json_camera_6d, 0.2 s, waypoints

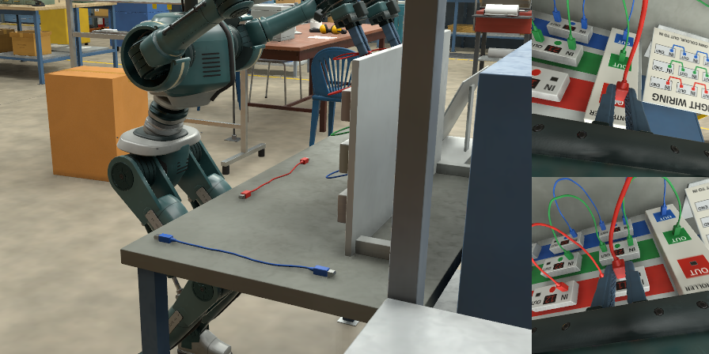R 250 -322 1761, 41 91 5, 47 -26 85, 15. L 353 -356 1877, 42 91 5, 46 -25 85, 15. Base. Camera 555, 0 -96 -29
{"right": {"position": [0.250, -0.322, 1.761], "rotation": [-0.783, 0.323, 0.532, 0.466, -0.262, 0.845], "gripper": 0.015}, "left": {"position": [0.353, -0.356, 1.877], "rotation": [-0.785, 0.335, 0.522, 0.458, -0.253, 0.852], "gripper": 0.015}, "base": [0.000, 0.000, 0.000]}

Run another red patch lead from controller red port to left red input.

{"right": {"position": [0.249, -0.322, 1.759], "rotation": [-0.783, 0.322, 0.532, 0.466, -0.264, 0.845], "gripper": 0.000}, "left": {"position": [0.352, -0.356, 1.876], "rotation": [-0.784, 0.335, 0.522, 0.458, -0.255, 0.851], "gripper": 0.000}, "base": [0.000, -0.001, 0.000]}
